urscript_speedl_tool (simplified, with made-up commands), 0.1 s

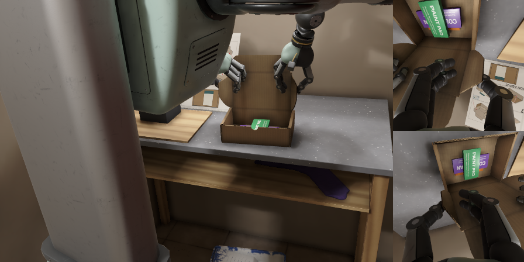R 248 430 1116, -17 95 27, -91 -26 32, 24, tips 0 -33 145, 23 10 147, 0 9 147, -23 29 147. L 75 432 1176, 42 83 37, -85 23 47, 31, tips 0 38 145, 23 -16 146, 0 -11 147, -23 -29 147. Base. Camera 594, -4 45 89, 100 9 0

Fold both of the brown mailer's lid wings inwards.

right: speedl(in_tool([0.005, 0.012, -0.002, 0.00, 0.00, 0.00]), a=5)
right: rq_move(218)
right: set_thumb([0.000, 0.000, 0.000])
right: set_index([0.000, -0.024, 0.000])
right: set_middle([0.000, 0.000, 0.000])
right: set_ring([0.000, 0.000, 0.000])
left: speedl(in_tool([0.008, -0.021, 0.007, -0.05, -0.06, 0.03]), a=5)
left: rq_move(224)
left: set_thumb([0.000, 0.013, -0.001])
left: set_index([0.000, 0.011, 0.000])
left: set_middle([0.000, 0.014, 0.000])
left: set_ring([0.000, 0.000, 0.000])
set_base([0.000, 0.000, 0.00])
